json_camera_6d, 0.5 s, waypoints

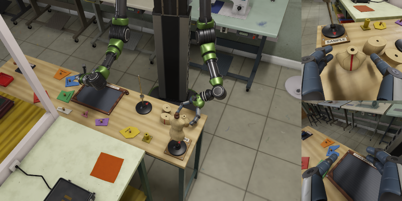R -380 -162 1631, -14 -34 93, 97 -21 7, 70, tips 0 -44 145, 12 43 146, -12 43 146. L 196 95 1553, -61 79 6, -67 -55 50, 93, tips 0 55 145, 12 -54 147, -12 -54 147. Base. Camera 1338, -8 -63 -78
{"right": {"position": [-0.380, -0.162, 1.631], "rotation": [-0.174, -0.917, -0.360, 0.974, -0.214, 0.072], "gripper": 0.070, "thumb": [0.000, -0.044, 0.145], "index": [0.012, 0.043, 0.146], "middle": [-0.012, 0.043, 0.146]}, "left": {"position": [0.196, 0.095, 1.553], "rotation": [-0.434, -0.264, -0.861, -0.667, -0.548, 0.505], "gripper": 0.093, "thumb": [0.000, 0.055, 0.145], "index": [0.012, -0.054, 0.147], "middle": [-0.012, -0.054, 0.147]}, "base": [0.000, 0.000, 0.000]}

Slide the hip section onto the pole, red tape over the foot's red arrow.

{"right": {"position": [-0.380, -0.162, 1.631], "rotation": [-0.175, -0.916, -0.360, 0.974, -0.214, 0.071], "gripper": 0.071, "thumb": [0.000, -0.044, 0.145], "index": [0.012, 0.043, 0.146], "middle": [-0.012, 0.043, 0.146]}, "left": {"position": [0.198, 0.110, 1.572], "rotation": [-0.437, -0.262, -0.861, -0.668, -0.547, 0.505], "gripper": 0.074, "thumb": [0.000, 0.046, 0.145], "index": [0.012, -0.046, 0.147], "middle": [-0.012, -0.046, 0.147]}, "base": [0.000, 0.000, 0.000]}
